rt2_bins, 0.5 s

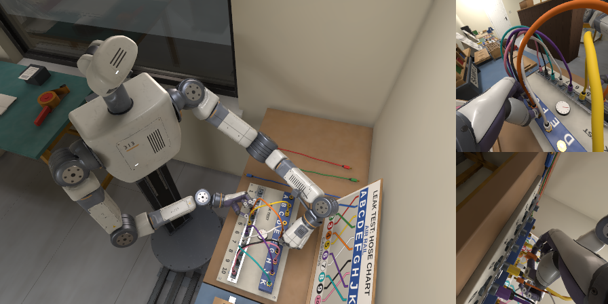R 416 215 61, 95 15 -27, -16 99 -1, 2, tips 18 34 106, 19 57 107, 6 46 63, -10 43 56, -22 42 50. L 564 215 91, -35 -17 -92, -24 97 -8, 2, tips 16 -36 124, 16 -59 125, 7 -45 62, -10 -43 56, -22 -42 51. Base. Camera 800 -120 1203, -49 32 -81, 63 77 -8

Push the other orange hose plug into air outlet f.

0 127 129 118 124 120 130 255 128 129 126 127 129 128 128 128 128 128 128 128 128 128 128 128 129 121 128 130 128 254 128 128 128 128 128 128 128 128 128 128 128 128 128 128 128 128 128 128
